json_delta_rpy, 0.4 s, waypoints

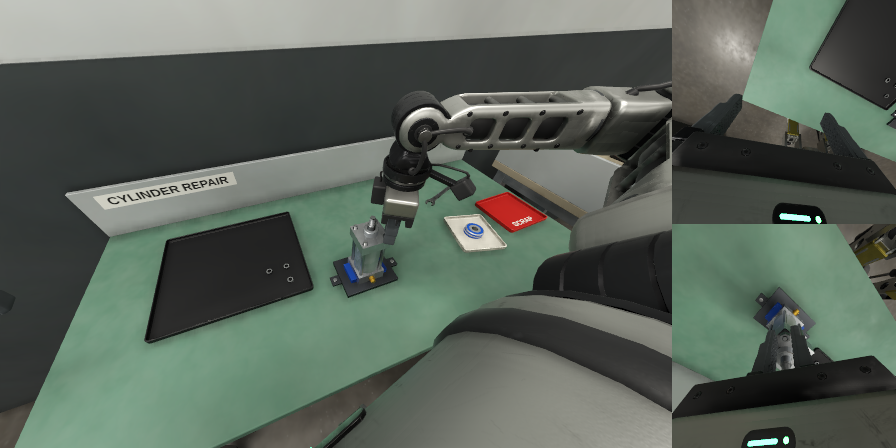R 299 -293 158, 0 0 -100, -69 72 0, 20. L 395 257 253, 0 0 -100, 0 -100 0, 110. Base. Head -33 45. Camera 108 -44 477, 59 -39 -71, -54 -84 0

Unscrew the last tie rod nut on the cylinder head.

{"right": {"position": {"x": -2.0, "y": 3.9, "z": -0.2}, "rotation": {"roll": 0.0, "pitch": 0.0, "yaw": -52.2}}, "left": {"position": {"x": 0.0, "y": 0.0, "z": -0.2}}, "head": {"pan": 0.1, "tilt": 0.0}}
